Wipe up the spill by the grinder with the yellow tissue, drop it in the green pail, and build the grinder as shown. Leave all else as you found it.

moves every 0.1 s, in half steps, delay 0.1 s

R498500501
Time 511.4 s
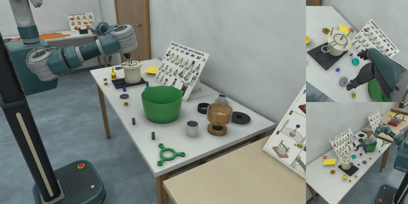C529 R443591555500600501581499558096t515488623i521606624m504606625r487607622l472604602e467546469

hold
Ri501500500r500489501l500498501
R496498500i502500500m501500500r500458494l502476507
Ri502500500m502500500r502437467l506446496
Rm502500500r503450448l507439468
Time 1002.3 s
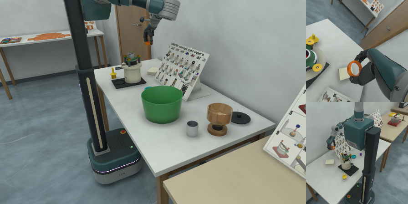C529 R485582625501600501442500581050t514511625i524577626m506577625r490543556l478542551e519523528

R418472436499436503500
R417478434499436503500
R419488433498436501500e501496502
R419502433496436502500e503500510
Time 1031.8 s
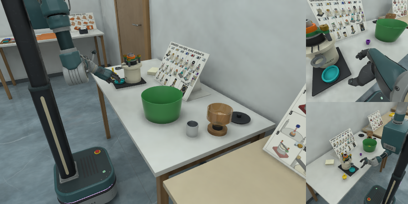C529 R430628558529579555589499455074t515504624i523592625m506594625r490541566l479539559e409581460

R519480392499512498500i500497500m500497500e509466408
R519480392501512497500e509460408
R519480392501514497500e510454410
R519480392501514497500e512448413
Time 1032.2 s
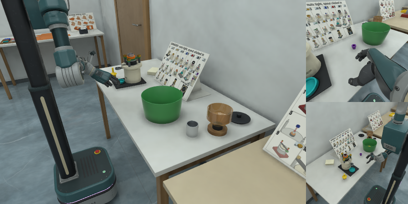C529 R435623534534578552585499447070t515504624i523589625m506589625r490541566l479539559e411573440

R524480393501512497500e516440416
R529480393501512497500e519432418
R537480396501514497500e523426426
R545480399501514497500e528422432
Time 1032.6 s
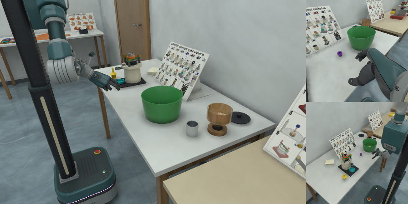C529 R441619511540577550580498440070t515504624i523589625m506589625r490541566l479539559e415559424

R555480405501512497500e532418439
R561480408501512497500e534416447
R568480414501512497500e527418455
R574482420501512497500e498428456
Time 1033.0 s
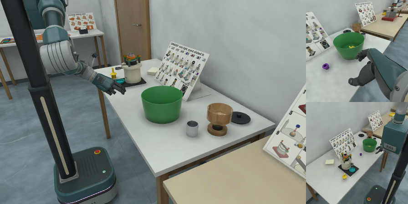C529 R453615490545576547574498433070t515504624i523589625m506589625r490541566l479539559e422542412

R580484428503512496500e476442461
R584484431503512496500e473452469
R589482432503512496500e479458477
R593482435502514495500e489466483
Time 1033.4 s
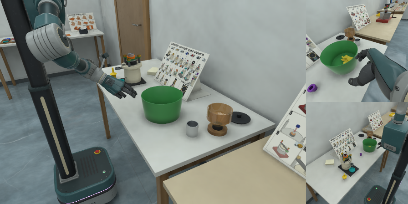C529 R470612475550574545568498427070t515504624i523589625m506589625r490541566l479539559e417531405

R592484438502514495500e496474488
R592484438503512496500e501478493
R592482438503512496500e497486495
R592482438503512496500e486504498
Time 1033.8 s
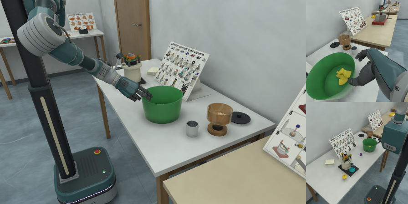C529 R490608461556572542562498421070t515504624i523589625m506589625r490541566l479539559e416527403

R590486439503512496500e477524503
R589490437503512496500e473540509
R591496436504512496500e479558520
R589510437504512496500e485574532
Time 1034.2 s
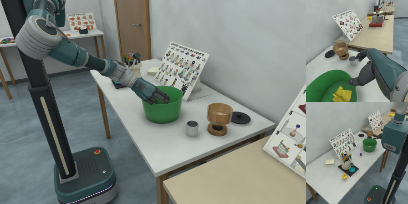C529 R510606447561569538555498416070t515504624i523589625m506589625r490541566l479539559e412534405

R581536443504512496500e491594549
R570558453504512496500e503600563
R549580468503510496500e511594571
R528588484502508495500e512582572
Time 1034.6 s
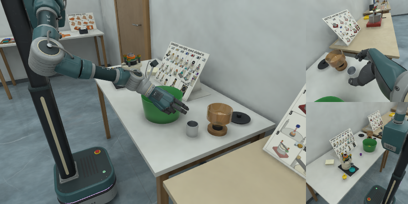C529 R527614434566566536547500412070t515504624i523589625m506589625r490541566l479539559e412553417

R510578497503506496500e503570568
R500556504501504497500e499556559
R496530504e498534537
Re501512515
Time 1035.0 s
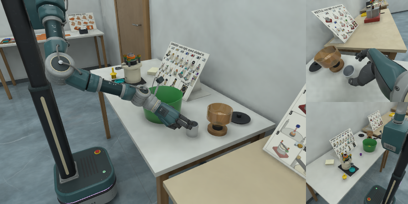C529 R530629433569564534544500410070t515504624i523589625m506589625r490541566l479539559e411564428

hold
R499498503
R499502503
R504512504
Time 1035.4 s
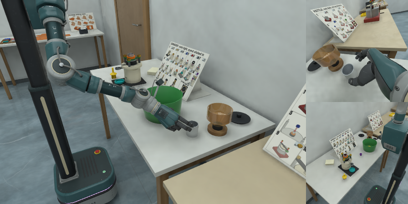C529 R530630433569564534544500410070t515504624i523589625m506589625r490541566l479539559e412565429

R510522506
R520530512
R531532516t500502500i500499500m500498500
R529528517t500505500i500498500
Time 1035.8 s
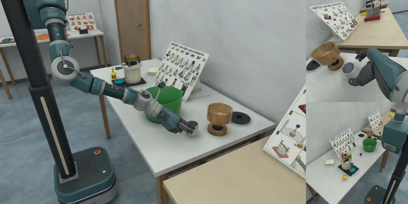C529 R532634434569564534544500410070t515504624i523589625m506589625r490541566l479539559e414568433

R521518514t500502500m500498500
R513512509t500505500i500495500m500495500
R507508505t500504500i500495500m500495500
R502504504t500504500i500495500m500495500
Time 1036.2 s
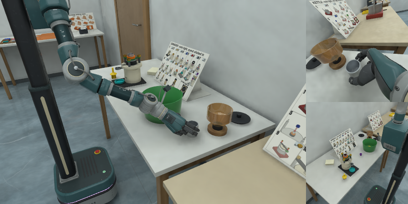C529 R538640437569564534544500410061t515509624i523585625m506585625r490541566l479539559e421571442

Rt500504500i500495500m500495500
R498496501t500504500i500495500m500495500
Rt500504500i500495500m500495500
Rt500499500i500495500m500495500
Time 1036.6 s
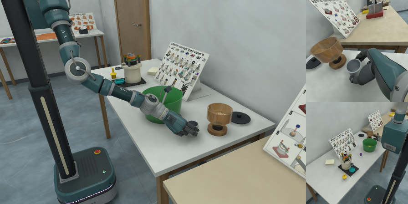C529 R539640437569564534544500410051t515513624i523579625m506579625r490541566l479539559e421571442

Rt500503500i500499500m500499500
Rt501512499i500496500m500496499r500500498l500500498
Rt501522497i499493499m500493498r500500497
Rt501523496i499490498m500490497l501500497
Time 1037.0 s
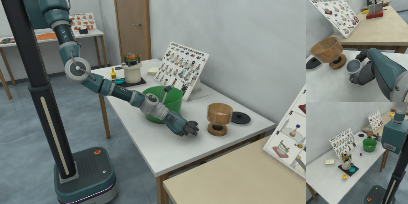C529 R539640437569564534544500410050t515513625i524578626m506578626r490541565l479539559e421571442

Rt501523496i499488498m500488497r500500497
Ri499488498r500500497l501501498
Rl501501498
Rt502523496r500500497l500500498
Rl500500498
hold
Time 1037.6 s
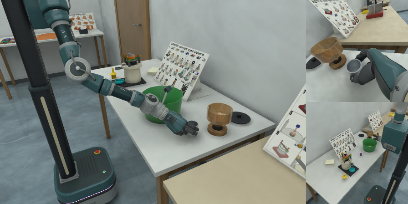C529 R539640437569564534544500410047t515515624i524577625m507577625r491540559l479540554e421571442

R496496502r499501498l500501498
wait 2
Rr500501499l500501499
hold
R497484499
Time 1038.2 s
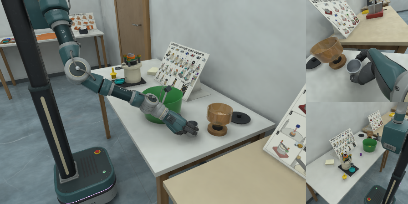C529 R538640437569564534544500410047t515515624i524577625m507577625r490542557l478541552e421571442

R497464499r500501499
R497436499498496501500e495464437
R496414502497492504500e496444417
R491398509497488504500e497428410
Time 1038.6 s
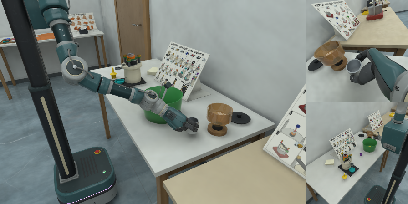C529 R538633437569564534545500411047t515515624i524577625m507577625r490542556l478542551e420568436

R483392520497486504500
R471398535497486504500
R459408552497486504500
R446430570497484504500e485444454
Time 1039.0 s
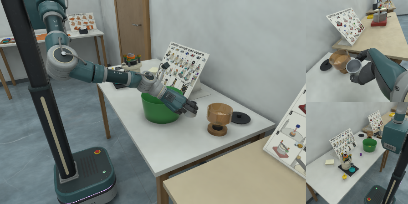C529 R534609442563567539553499415047t515515624i524577625m507577625r490543556l478542551e416550416

R438450581499484503500e484462468
R432474586499484503500e478486484
R428488588499486503500e476504497
R426498589499486503500e475514504
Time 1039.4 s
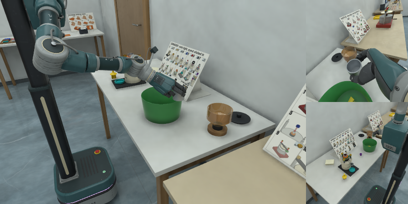C529 R521601459557569544562499422047t515515624i524577625m507577625r490543556l478542551e412546412

R427504591501484502500e475520508
R429506590500484500500e477524512
R429508590500484500500e479526515
R428508588500486500500e479530520
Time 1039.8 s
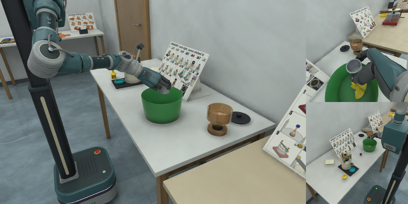C529 R508601476552570549569500428047t515515624i524577625m507577625r490543556l478542551e408550413

R428506588501486502500e478532522
R429506590501484502500e477534525
R429506590501484502500e477534530
R428508588500486500500e476534532
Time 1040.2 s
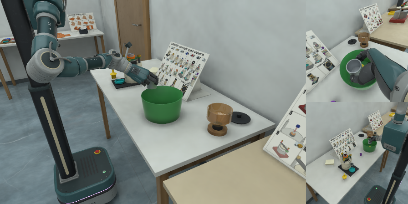C529 R491603497545570555577500436047t515515624i524577625m507577625r490543556l478542551e402559420

R427508591500486500500e475536535
R429508590502484499500e474536538
R429506590503484501500e473534540
R428508588503486501500e473534543
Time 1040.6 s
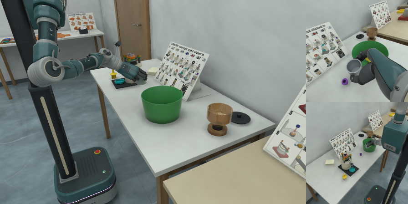C529 R476605515540570559583500444047t515515624i524577625m507577625r490543556l478542551e396567429

R428508588502486499500t503523495e473532545
R428508588502484499500e473530548
R428506588502484499500e471528548
R429506590504486498500e472526550
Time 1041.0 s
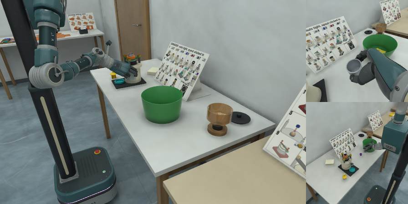C529 R461607534533569564588501453047t516515624i524577625m507577625r490543556l478542551e390574440

R429508590504486498500e473524552
R428512588504486500500e474520551
R428514588504486500500e474518551
R430520587504486498500e477516552
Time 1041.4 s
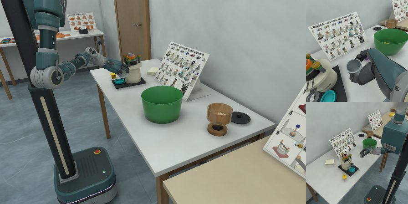C529 R446609553527567569593501462047t516515624i524577625m507577625r490543556l478542551e384579452

R433532584504484498500
R441548573504486498500
R454566555504488498500
R469570536504490498500e506506521
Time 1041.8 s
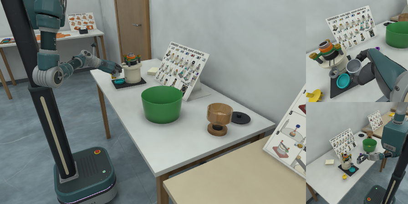C529 R433617570521565573596500471047t516515624i523577625m507577625r490543556l478542551e380582462

R486560516
R497540504501496502500
R500520500501498502500
Rt501523496
